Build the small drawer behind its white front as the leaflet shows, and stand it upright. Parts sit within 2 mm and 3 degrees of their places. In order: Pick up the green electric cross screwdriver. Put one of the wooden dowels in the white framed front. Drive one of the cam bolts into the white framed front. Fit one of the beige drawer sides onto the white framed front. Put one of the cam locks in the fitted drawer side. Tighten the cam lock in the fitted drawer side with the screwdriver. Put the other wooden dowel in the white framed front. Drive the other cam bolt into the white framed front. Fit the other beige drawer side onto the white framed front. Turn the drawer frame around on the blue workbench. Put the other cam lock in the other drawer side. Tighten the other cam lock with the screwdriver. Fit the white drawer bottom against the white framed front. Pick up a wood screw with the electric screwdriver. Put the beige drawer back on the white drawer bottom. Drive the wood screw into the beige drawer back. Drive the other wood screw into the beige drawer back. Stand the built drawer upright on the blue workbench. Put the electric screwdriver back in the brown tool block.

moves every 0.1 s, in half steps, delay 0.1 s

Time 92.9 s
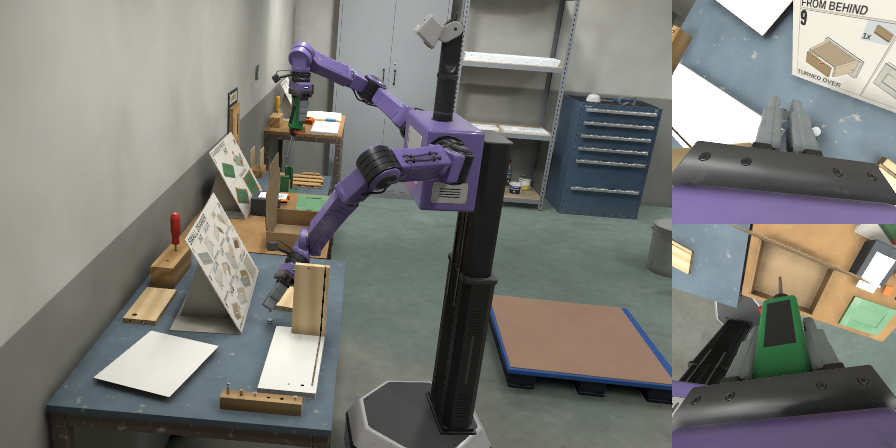C519 R474604824501600499454501589046e538579869 L468701648452570447471544585013e534597642

L525494505475528469500
L522494505476530468500
L523496506476528468500
L525498505476530468500
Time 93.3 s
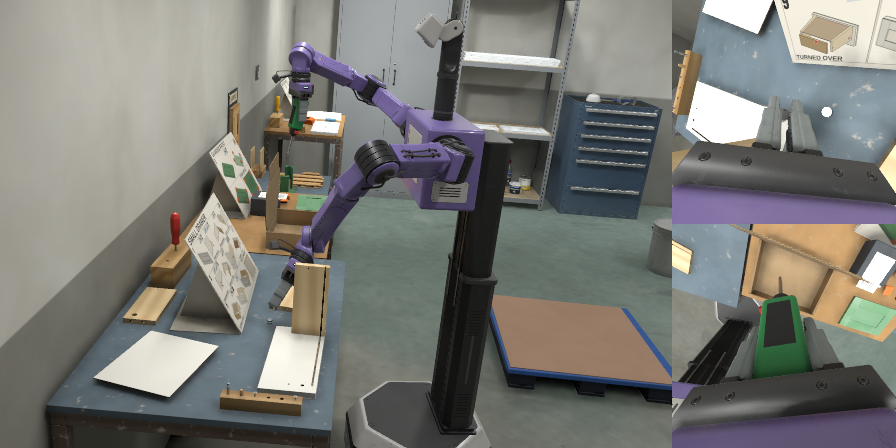C519 R474604824501600499454501589046e538579869 L472700649456571445494559581013e533594644

L525498505476530468500
L527502504478530467500e491490515
L525502505478530467500e491492515
L525504505480528465500e491494515
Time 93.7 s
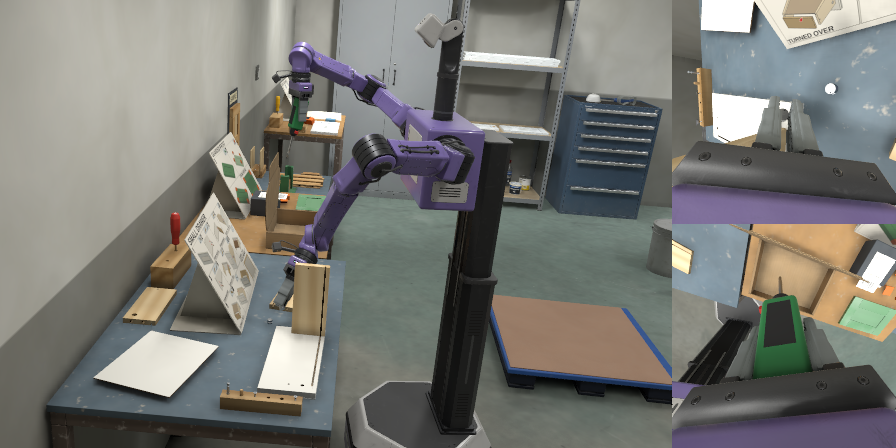C519 R474604824501600499454501589046e538579869 L476700650459571443519568571013e531591647

L525504505480528465500e491492515
L524506508480530465500e489494517
L524506508480530465500
L523508506480530465500
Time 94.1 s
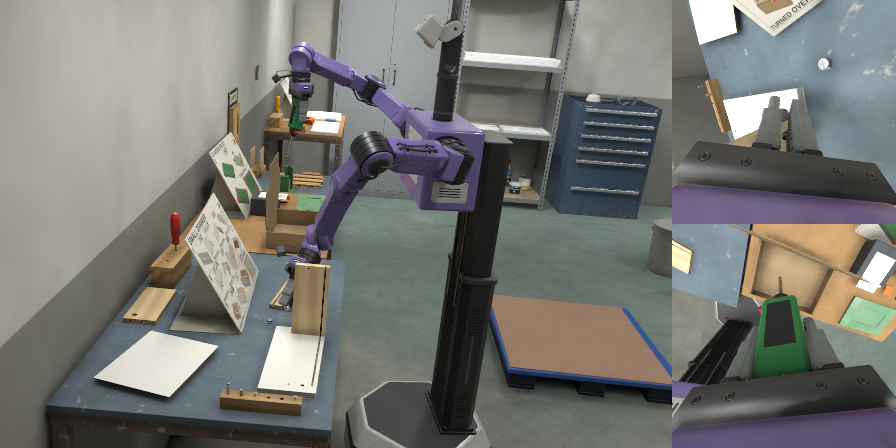C519 R474604824501600499454501589046e538579869 L480701651464572441543569558013e529590649

L525510505481530464500
L524512504481530464500
L523514506483530463500
L522514505483530463500e489506517
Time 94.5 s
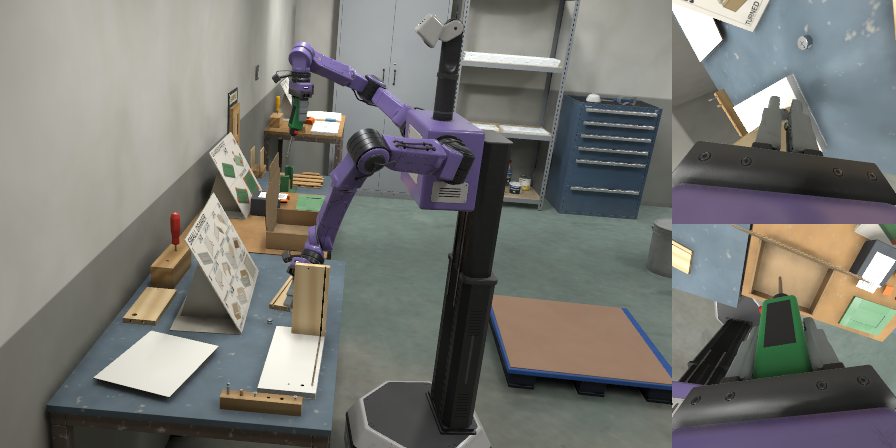C519 R474604824501600499454501589046e538579869 L484703652468572439565564541013e527589653

L523516506484530465500e492508513
L522516505484530465500
L523518506484530465500
L522518505483530463500
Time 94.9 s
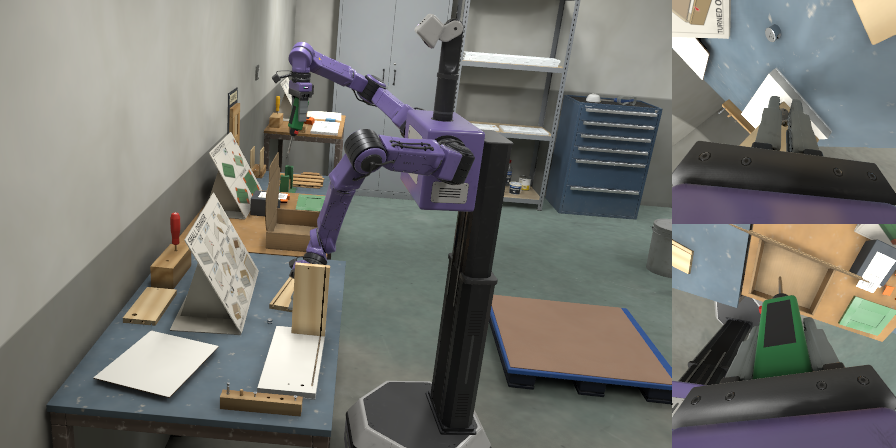C519 R474604824501600499454501589046e538579869 L487705653472573437582552523013e526590655

L522516505483530463500
L522516500483530463500
L521516491485528467500e494512509
L515512471490522473500e503508491
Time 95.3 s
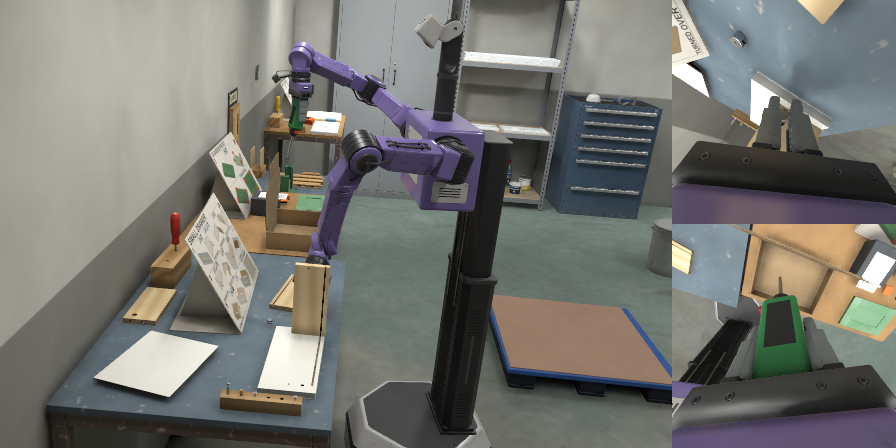C519 R474604824501600499454501589046e538579869 L491708653476572435594535504013e523592659

L508508454495514484500e511504476
L503502457e512500475
L501500473
hold
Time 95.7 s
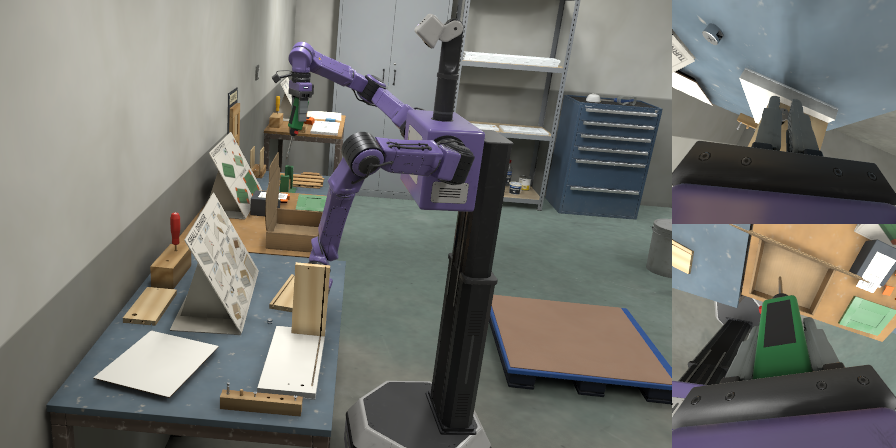C519 R474604824501600499454501589046e538579869 L492709647477572434596526495013e524593657

hold
hold
hold
L500500488497500499500
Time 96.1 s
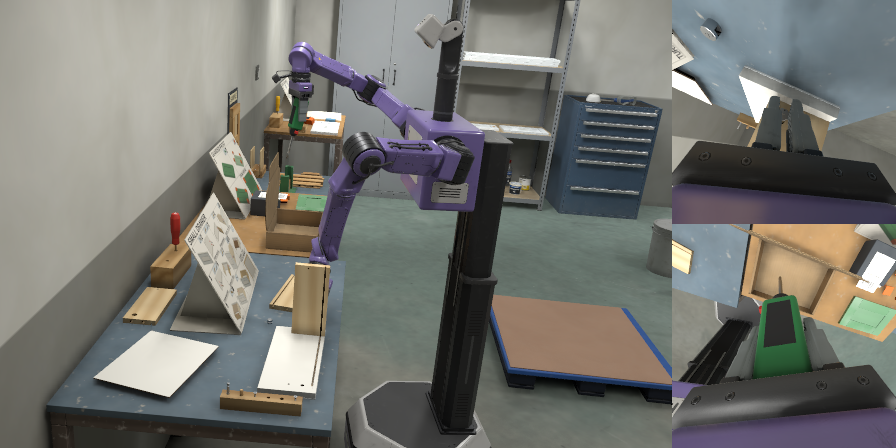C519 R474604824501600499454501589046e538579869 L492709647477572434596526495013e525593656

L498500479494498499500
L498500479
hold
L501498497498500501500
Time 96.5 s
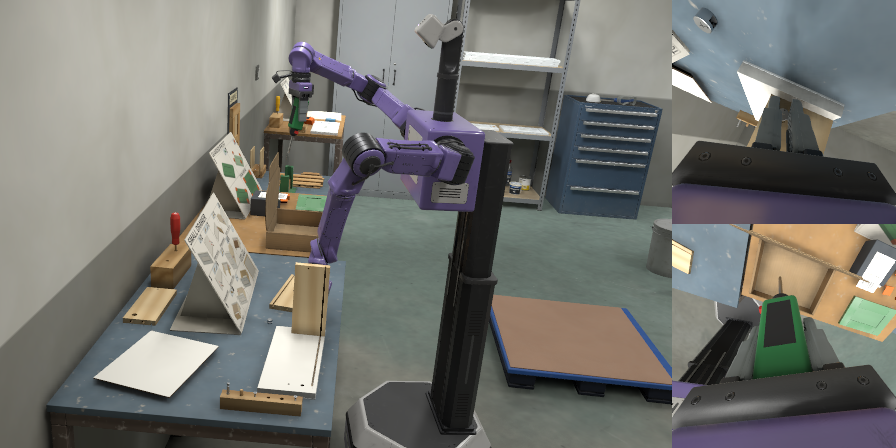C519 R474604824501600499454501589046e538579869 L492709644478570433597525495013e525593656

hold
hold
L500500500
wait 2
L502500499
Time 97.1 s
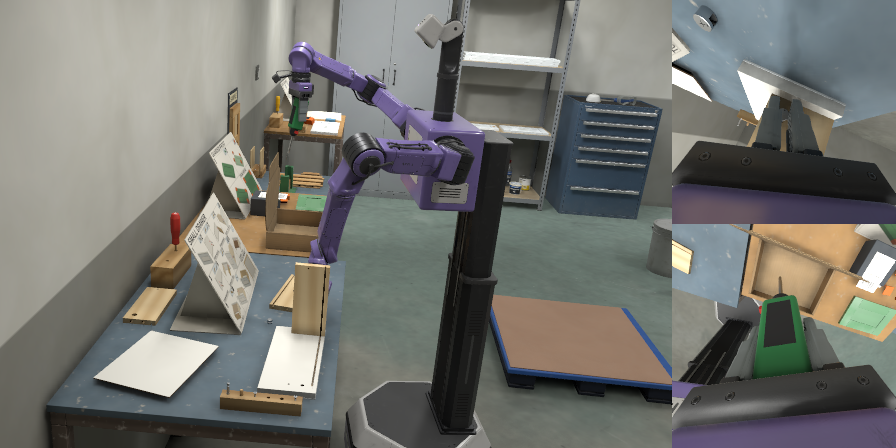C519 R474604824501600499454501589046e538579869 L492709644478570432596526495013e525593657

L501500497
hold
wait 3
L502500496
L501500494
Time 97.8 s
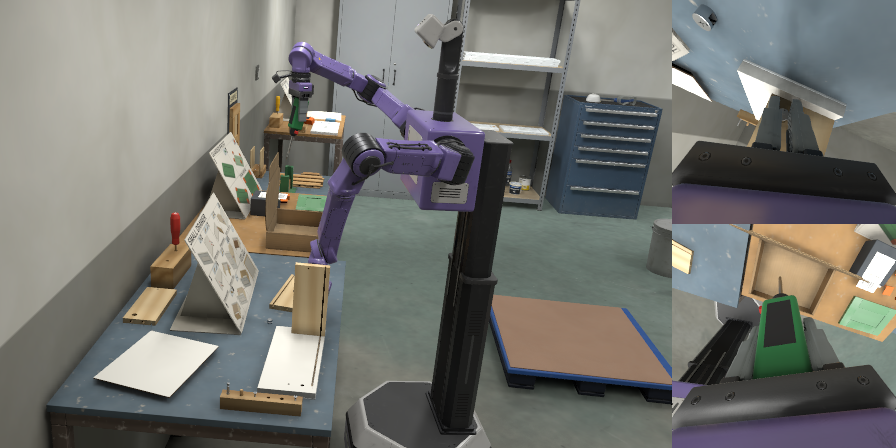C519 R474604824501600499454501589046e538579869 L491709644478570432596526495013e525593657

L502500492
L502500492
L502502492
hold
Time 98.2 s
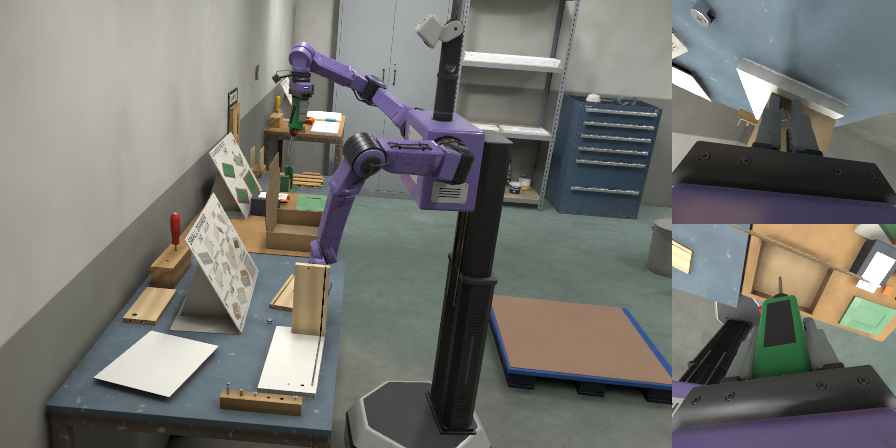C519 R474604824501600499454501589046e538579869 L492709643477570432596526495013e525593656

L500502493
hold
hold
hold
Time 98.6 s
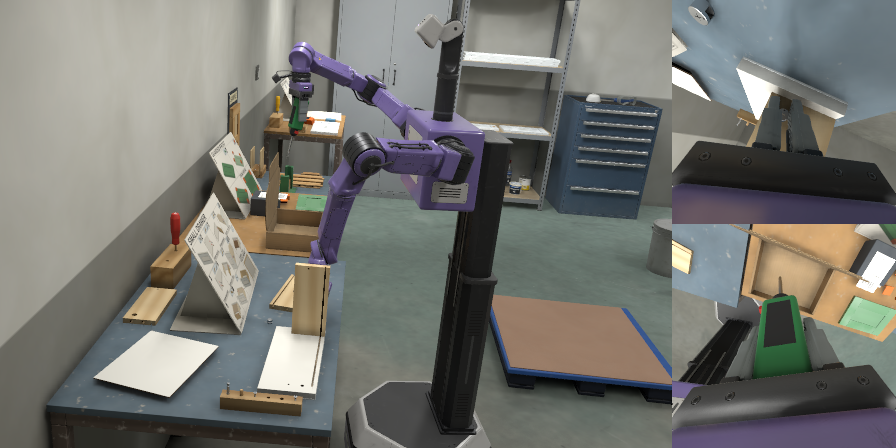C519 R474604824501600499454501589046e538579869 L492709642477570432596526495013e525593656

hold
L499504496
hold
L501506494
L500506493
hold
L501506490
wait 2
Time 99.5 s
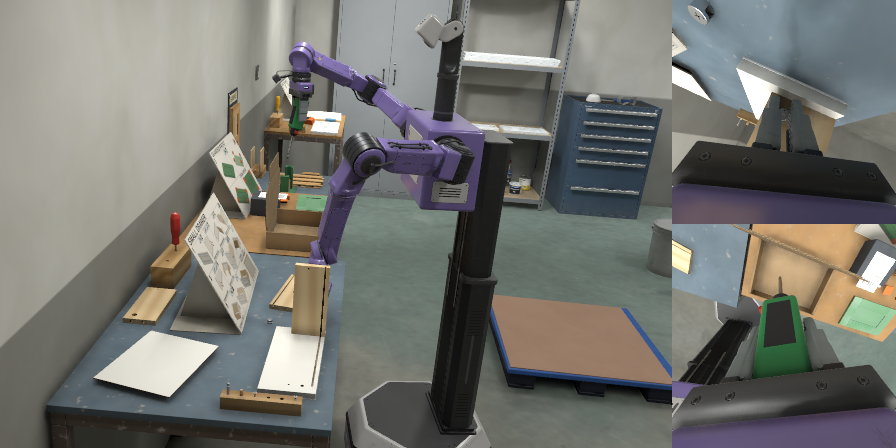C519 R474604824501600499454502589046e538579869 L492709642477570432596526495013e525593656

hold
L500506493
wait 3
L500508493
hold
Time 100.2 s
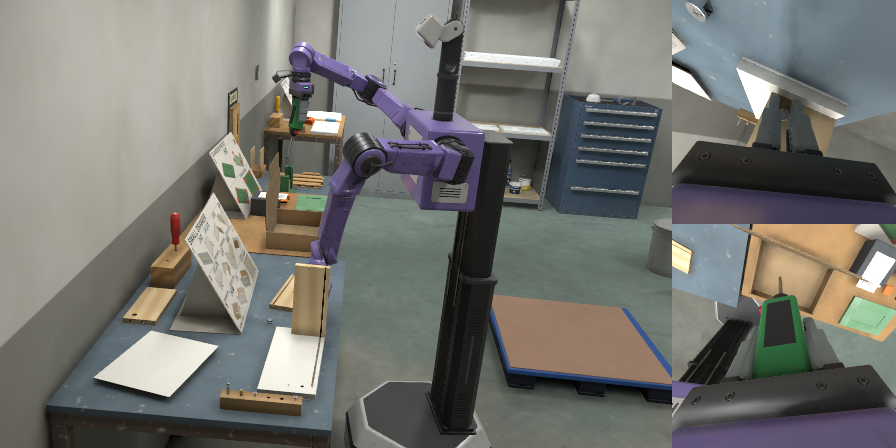C519 R474604824501600499454502589046e538579869 L492709642477570432596526495013e525593656

L501508490
L500510488
L498510487
hold
